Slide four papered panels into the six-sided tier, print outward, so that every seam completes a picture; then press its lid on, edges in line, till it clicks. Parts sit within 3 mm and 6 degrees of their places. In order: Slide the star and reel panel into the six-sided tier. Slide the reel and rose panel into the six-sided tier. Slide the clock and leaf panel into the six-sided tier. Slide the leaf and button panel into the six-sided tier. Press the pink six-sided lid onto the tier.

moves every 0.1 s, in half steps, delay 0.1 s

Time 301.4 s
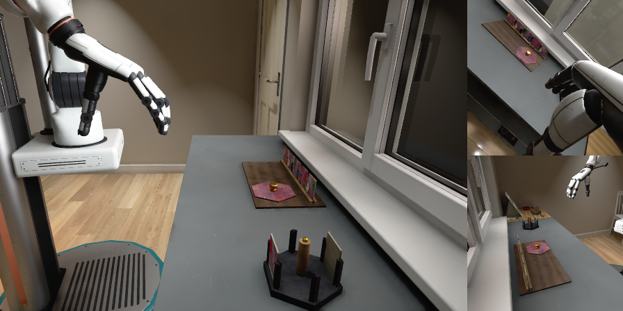C518 R441532410501600500596500528136t521485675i530648677m506649678r482650673l460647646e373432485

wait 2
Ri501500500m501500500r500485502l500497502
Ri503500500m502500500r501441491l502469509
Rm503500500r502417458l509424494
Ri502501500r503434425l510416453
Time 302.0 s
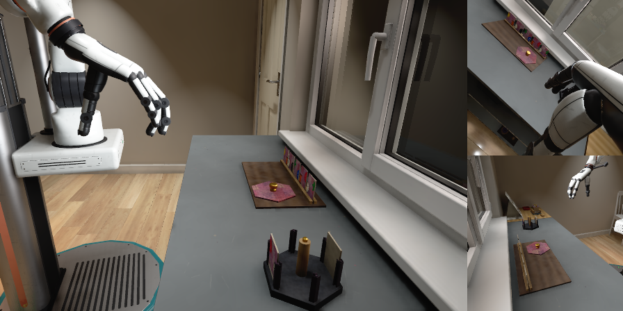C518 R441532410500600500596500528136t521485675i532648677m507649678r483603669l462623654e373432485

Rr502472437l506450436
R500500502l501488454
Rr501500493l500502481
Ri501499500r500500497l501501494
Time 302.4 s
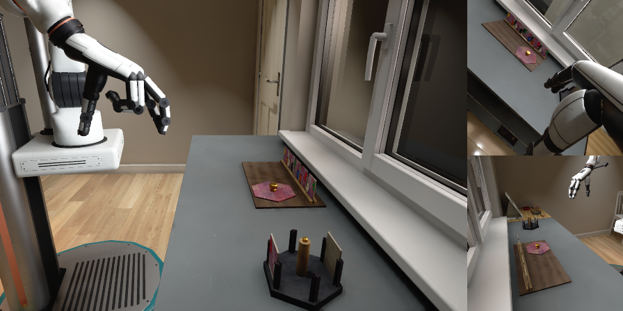C518 R441532410501600500596500528136t521484675i533648677m509649678r485557596l469554590e373432485

R513502514t500506502i501494501m500494500l501501496
R534508536500502500500t500511501i500490500m500488500
R554514556t500511501i500494499m500488500
R568518572500504500500t500511500i500496498m500488500
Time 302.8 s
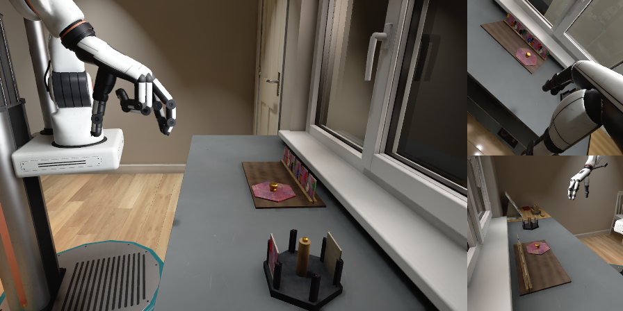C518 R445533415500600500596500527123t522493677i533636680m509640678r486557593l470555585e373432486

R573518577t500511500i500493499m500488500
R576518580500504498500t500512500i500489500m500488500
R575518578499504496500t500511500i500489500m500488500
R575518578499504496500t500511500i500489500m500488500
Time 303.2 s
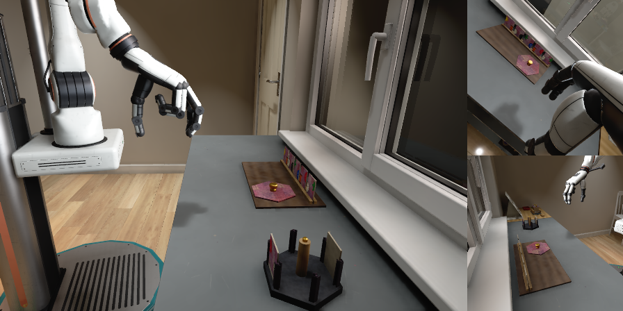C518 R461538431499600500597501525096t522508677i533626678m509624678r486557593l470555585e371432490

R575520578499504496500t500510500i500489500m500488500
R576520580501504496500t500509500i500489500m500488500
R573518579501504496500t500509500i500488500m500488500
R573518577501504496500t500509500i500488500m500488500
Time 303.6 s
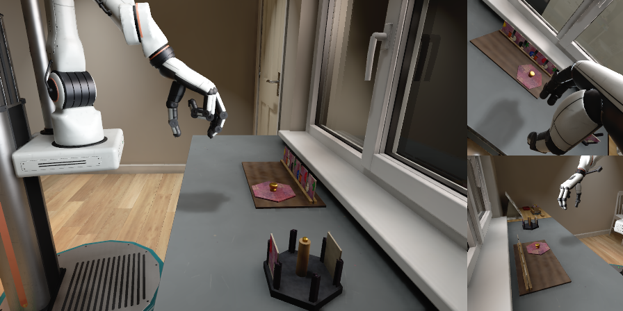C518 R476542446498600500597502522072t522519677i533613678m509610678r486557593l470555585e372432490

R575520578501504496500t500510500i500488500m500488500
R575520578501504496500t500510500i500487500m500488500
R573518577499504496500t500511500i500489500m500495500
R575518578501504496500t500511500i500494500m500496500
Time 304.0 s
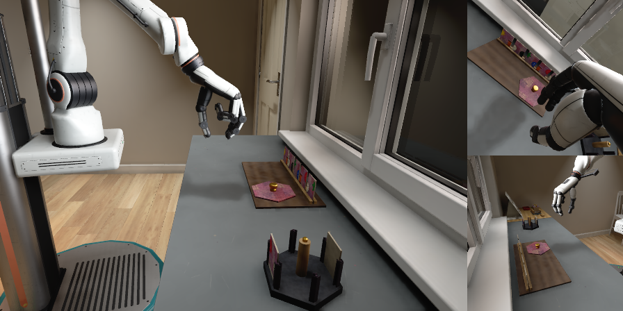C518 R492546462498600500598502519043t522531677i533597678m509594678r486557593l470555585e379432488

R575518578501504496500t500503499i500497499m500496499
R575518578501504496500t501512497i499492498m500492498r500501497l500501497
R573518579t500501500i500499500m501500500r500500501l501500500
R575518578501504496500t500507499i500498500m500498500r500500499l501500499
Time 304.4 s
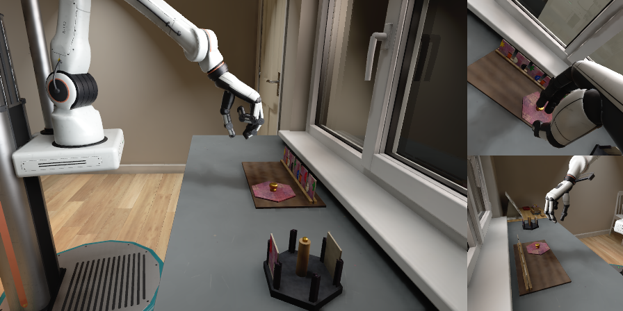C518 R508551479498600499599502516025t522541676i533588677m509587677r486557592l470556584e390434487

R575518578501504496500t499497501i501504501m500504501r500500502l500500501
R575518578501504496500t499499501
R574518581501504496500l500500501
R573518579501504496500
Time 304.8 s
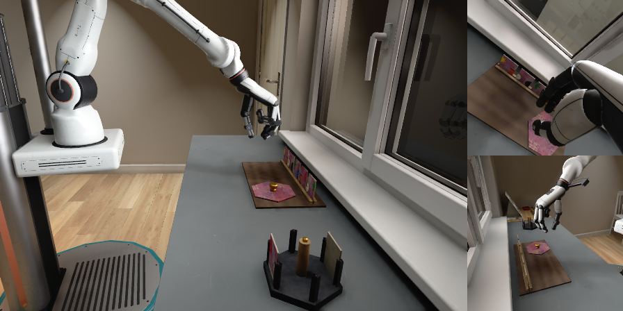C518 R527556498498600499599502513026t521543677i534590678m509590678r486557594l469556584e405439490

R575518578501504496500
R575520578501504496500
R573520577501504496500
R571522575502504498500
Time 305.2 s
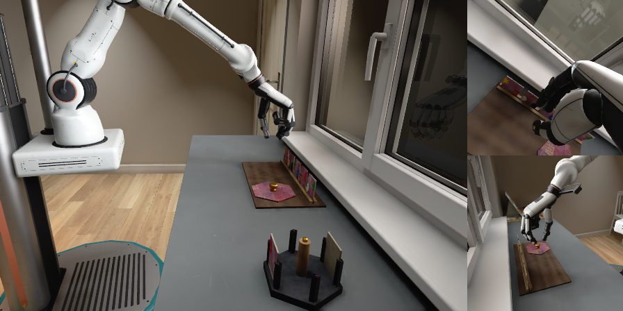C518 R543560515499600500599501510026t521543677i534590678m509590678r486557594l469556585e419446496

R568528572
R567534568501504496500
R554542554
R536550535
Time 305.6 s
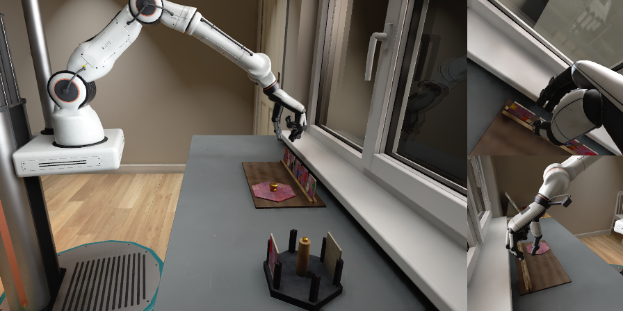C518 R558567530499600500600501508026t521543677i534590678m509590678r486557594l469556585e433458503

R518542519
hold
R500500500
R500496498500502498500
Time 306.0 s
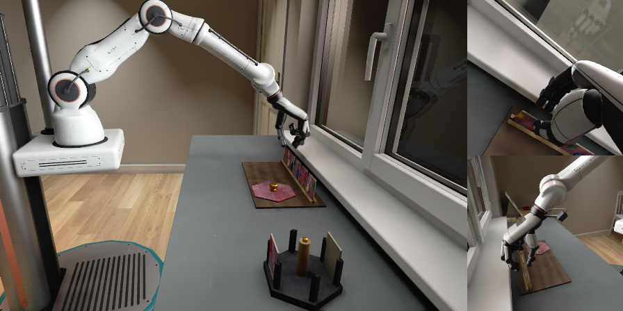C518 R562574534500600500600500508026t521543677i534590678m509590678r486557594l469556585e438465506

hold
R498500500
hold
R494506501
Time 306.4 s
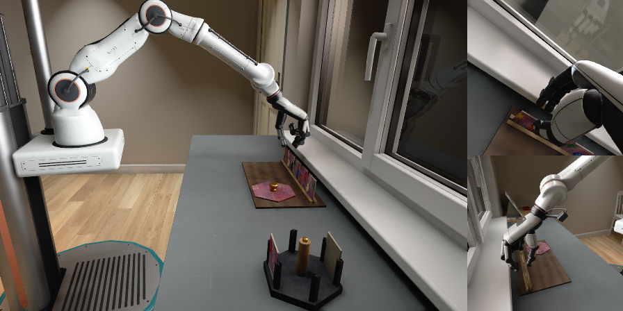C518 R562574534500600500600500507026t521543677i534590678m509590678r486557594l469556585e438465506

R489520504t500502500i500499500m500499500
R489530506
R493532504t500506498i500498499m500498499r500500499l501500499
R498520500t500503500i500497500m500497500r501500500l501500500
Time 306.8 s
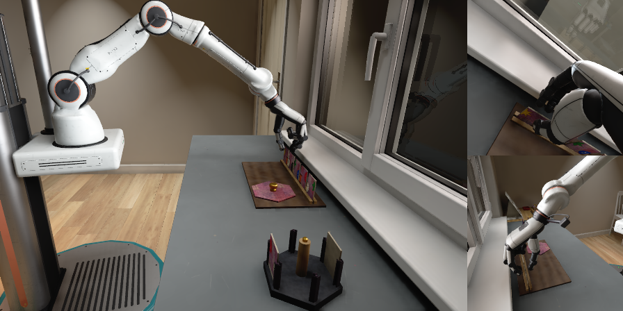C518 R560579535500600500600500507024t521545677i534589678m509590678r486557594l469556585e439465507

R498510498t500502500i500499500m500499500r500501500
Rt501505499i499498499m500498499r500501497l500500498
Rt500499500i500501500m500501500r499500500l500499500
Rt500502500i500499500m500499500l501500500
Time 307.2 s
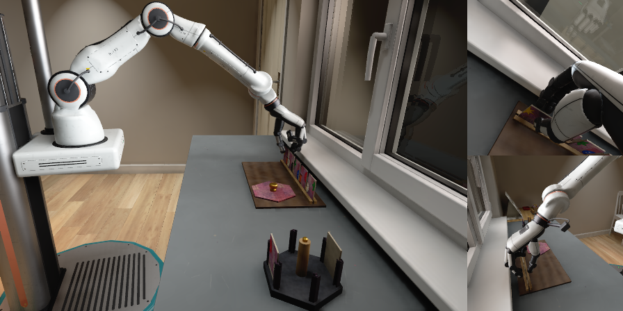C518 R560581535500600500600500507016t522550676i533586677m509587677r486558592l470556583e439467507

Rt500499501i500500501m500499501l500500501
Rt500503501i500496501m500496501r500500501
Rt500503500i500496500m500496500
Rt500505500i500494500m500495500l501500500
Rt500505500i500494500m500495500
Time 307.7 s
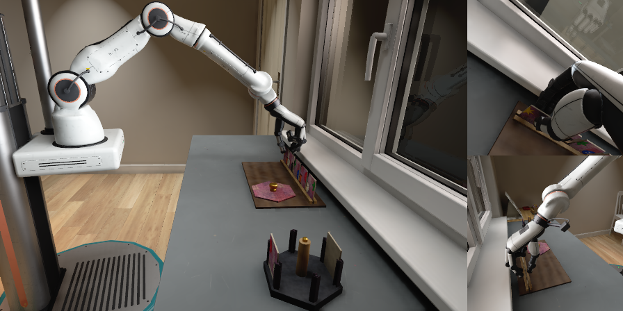C518 R560581535500600500600500507012t522551677i533584678m509584678r486557594l469555585e439467507

Ri500495500m500495500
Rt500504500i500494500m500495500
Rt500505500i500494500m500495500
Rt500503499i500498499m500499499
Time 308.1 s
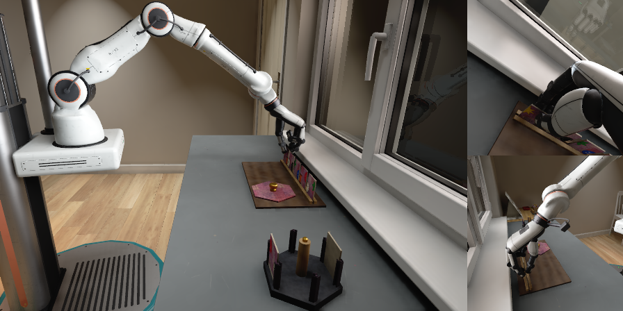C518 R560581535500600500600500507002t522555677i534578678m509579678r486557594l470555585e439466507

Rt500508497i499497498m500498498r500500497l500501498
Rt501513495i498495497m500496497r500500496l501500496
Rm499495497r500500496l501501496
Rt501512496i498493497m499494497r500500496l501501496
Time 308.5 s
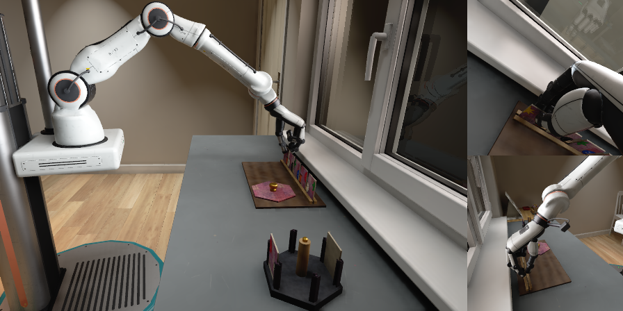C518 R560581535500600500600500507000t522557677i534577678m509577678r486557591l470556582e439467507

Rr500500496l501501496
Ri499493498m500494498r500501496
Rr500501496l500501497
hold
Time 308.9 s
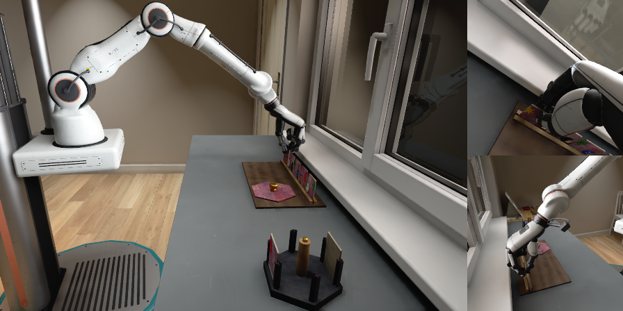C518 R560581535500600500600500507000t521557676i533577678m509577678r486557586l470557577e439467507

Rr500501496l500501497
R498496498
Rr500501497l500501497
R498496498
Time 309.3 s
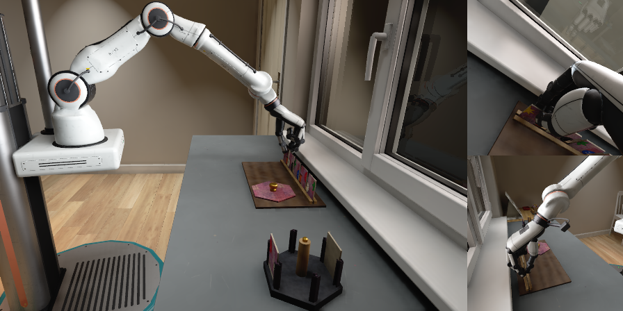C518 R560581535500600500600500507000t522557676i534576678m509577678r486558582l469558574e439466507

Rr499502499l500501499
hold
R498492498
R498468498
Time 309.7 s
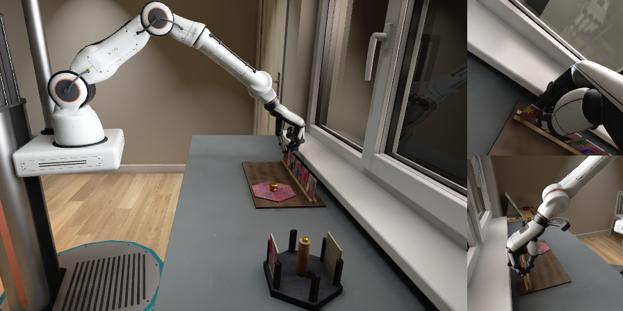C518 R560581535500600500600500507000t522557676i534576678m509577678r486560580l469560572e439466507

R500440498
R500422500
R498418500
R498418500
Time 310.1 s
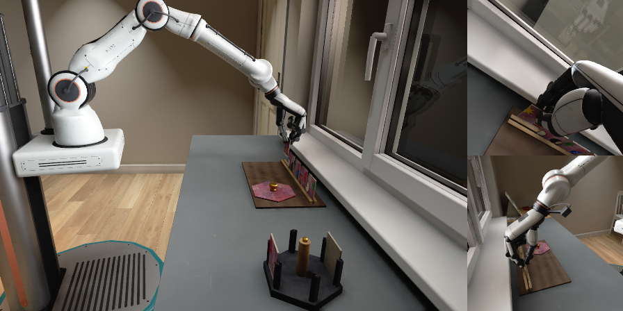C518 R560571535500600500600500507000t522557676i534576678m509577678r486560580l469560572e436462506

R500430498
R500460498
hold
R498500500
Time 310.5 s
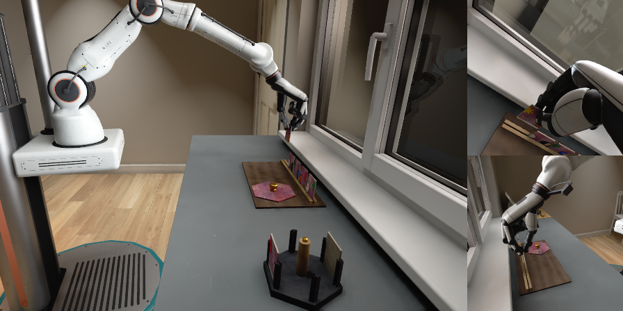C518 R560557535500600500600500507000t522557676i534576678m509577678r486560580l469560572e432458505

hold
B500499500
B499494498
B498484494
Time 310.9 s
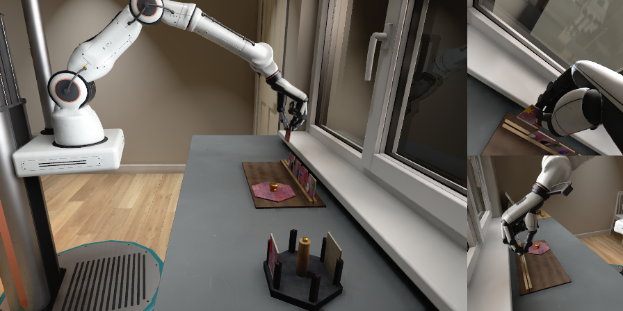C518 R560557534500600500600500507000t522557676i534576678m509577678r486560580l469560572e432458505

B497473490
B496463487
B495455484
B494448481
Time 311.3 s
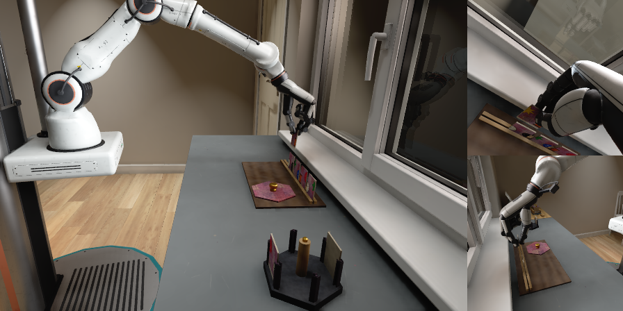C518 R564557515500600499600500504000t522557676i534576678m509577678r486560580l469560572e434458493

B493442479
B492438478
B491434476
Rt502512496i498493497r500501499 B491432475
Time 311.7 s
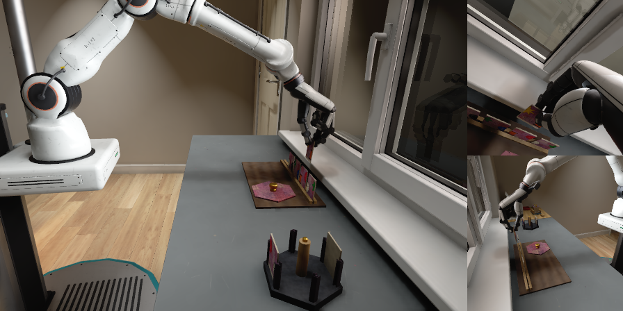C518 R569557476500600500600500497000t522557676i534576678m509577678r486560580l469560572e438458463

R499498496502502499500 B492434476
B493438478
R499498503500500500500 B493442479
B493447481
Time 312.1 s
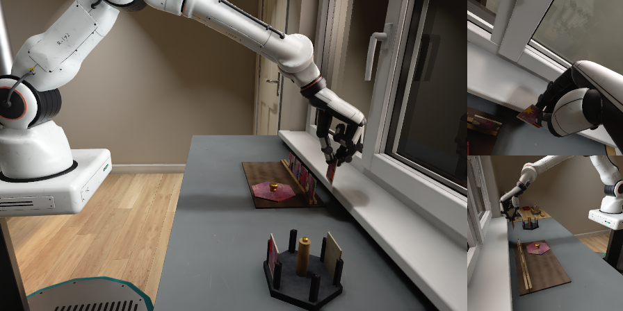C518 R572557432500600501599500489000t522557676i533576678m509577678r486561579l469560572e441458429

B494454483
B496464487
B497473490
B498484494
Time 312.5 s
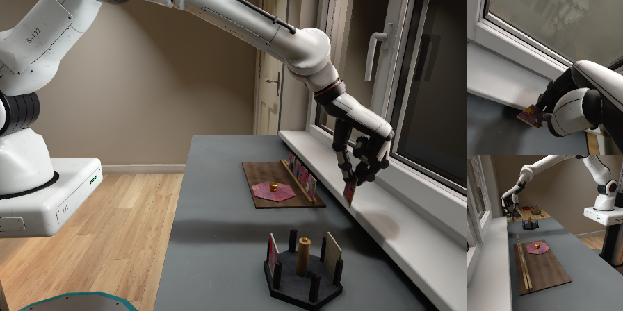C518 R572557403500600501599500485000t522557676i533576678m509577678r486561579l469560572e441458404

R497498503
hold
hold
hold
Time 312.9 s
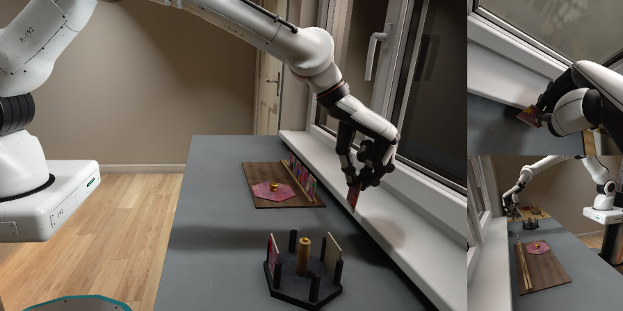C518 R572557400500600500599500484000t522557676i533576678m509577678r486561579l469560572e441458399

R497496499500502500500
R494484496500510500500
R489472494499518498500
R485470491499524498500
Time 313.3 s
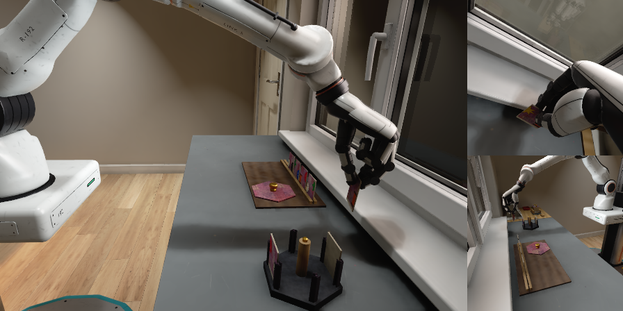C518 R571556400500600500598500481000t522557676i533576678m509577678r486561579l469560572e440457400

R482480490500530500500
R482488490498532501500
R482490490497532499500
R482490490497534499500
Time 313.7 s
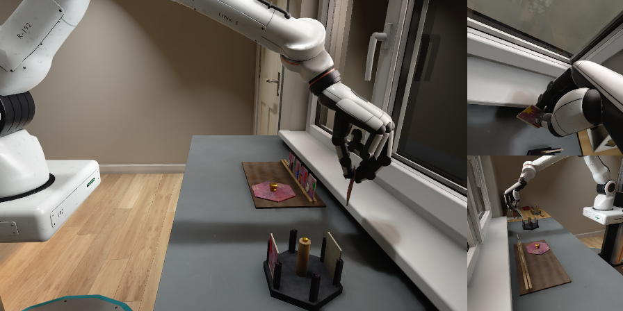C518 R568551398501600500591499458000t522557676i533576678m509577678r486561579l469560572e437455402

R480494489498534501500
R480494489498534501500
R482494489497534499500
R482496489496534500500
